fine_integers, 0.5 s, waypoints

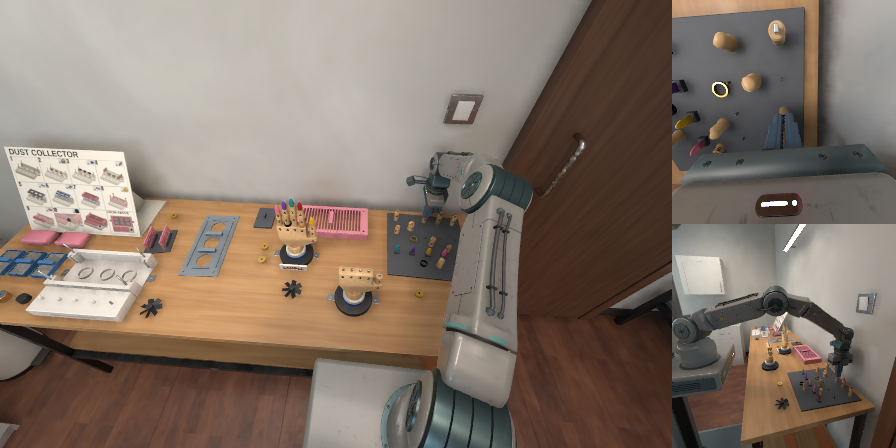R 729 -100 51, 0 0 -100, 100 1 0, 3. Base. Camera 2 158 784, 66 7 -75, 10 -99 0
72949,-10011,5133,22137,22282,71,340,0,0,0

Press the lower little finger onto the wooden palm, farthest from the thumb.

72966,-9997,6357,22142,22276,73,16,1,0,-1
